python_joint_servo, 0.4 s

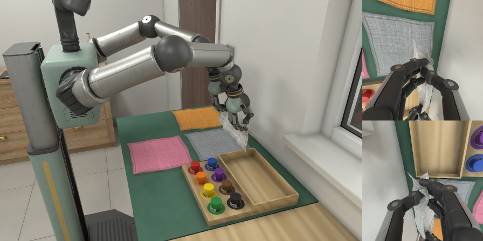R joints 121 32 -126 88 -61 13 -34, 671 -237 177, 29 1 -96, -96 0 -29, 0, tips 0 -3 142, 23 2 143, 0 14 148, -23 2 144. L joints 115 -9 -118 63 -66 20 -16, 662 -68 186, 30 -1 -95, 95 0 30, 0, tips 0 5 142, 23 2 143, 0 -13 148, -23 1 143. Torso joints 677. Base. Camera 173 -1131 721, 23 86 -46, 96 -27 -2
right.servo_j([2.110, 0.555, -2.206, 1.535, -1.064, 0.222, -0.601])
right.gripper.move(0.000)
right.move_thumb(0.000, -0.003, 0.142)
right.move_index(0.023, 0.002, 0.143)
right.move_middle(0.000, 0.014, 0.148)
right.move_ring(-0.023, 0.002, 0.144)
left.servo_j([2.011, -0.150, -2.067, 1.105, -1.151, 0.347, -0.276])
left.gripper.move(0.000)
left.move_thumb(0.000, 0.005, 0.142)
left.move_index(0.023, 0.002, 0.143)
left.move_middle(0.000, -0.013, 0.148)
left.move_ring(-0.023, 0.001, 0.143)
torso.move(0.677)
base.move(0.000, 0.000, 0.000)

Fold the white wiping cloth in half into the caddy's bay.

right.servo_j([2.111, 0.553, -2.203, 1.539, -1.066, 0.221, -0.596])
right.move_thumb(0.000, 0.005, 0.138)
right.move_index(0.023, 0.001, 0.143)
right.move_middle(0.000, 0.000, 0.143)
right.move_ring(-0.023, 0.001, 0.144)
left.servo_j([2.013, -0.144, -2.065, 1.114, -1.151, 0.344, -0.274])
left.move_thumb(0.000, -0.005, 0.138)
left.move_middle(0.000, 0.002, 0.143)
left.move_ring(-0.023, 0.002, 0.143)
